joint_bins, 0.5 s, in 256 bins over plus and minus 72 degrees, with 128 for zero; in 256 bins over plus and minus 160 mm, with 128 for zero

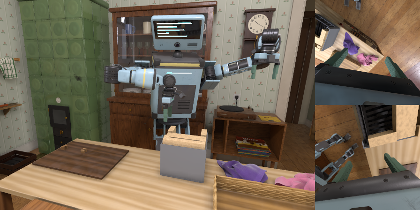R joints 109 34 -96 123 -90 85 22, 365 -106 234, 0 0 -100, 92 -39 0, 95. L joints 142 62 -99 93 109 -111 34, 437 397 475, 0 0 -100, 0 100 0, 110. Torso joints 478. Base. Camera 1394 -277 543, -97 10 -22, 10 99 2

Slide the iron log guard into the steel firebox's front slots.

129 156 125 148 126 129 120 255 128 128 128 128 128 128 128 255 128 128 128 128
